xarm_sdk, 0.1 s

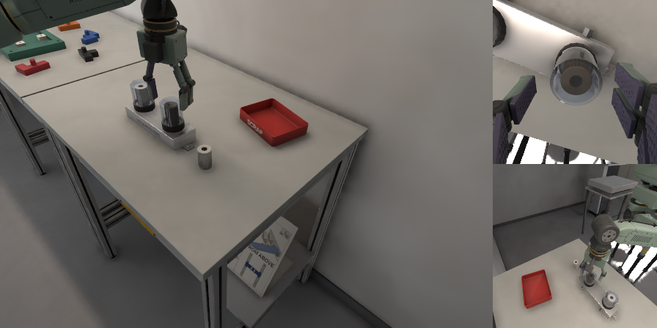R 681 324 969, 0 0 -100, 68 -73 0, 74. Base. Camera 534 -311 1326, 37 65 -66, 89 -46 5
arm.set_servo_cartesian([681.4, 324.5, 968.6, -179.8, 0.0, 42.9])
arm.set_gripper_position(526)
base.move(0.0, 0.0, 0.0)

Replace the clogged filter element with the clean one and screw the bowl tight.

arm.set_servo_cartesian([681.6, 324.2, 941.5, -179.8, 0.0, 33.7])
arm.set_gripper_position(455)
base.move(-0.1, -0.2, 0.0)
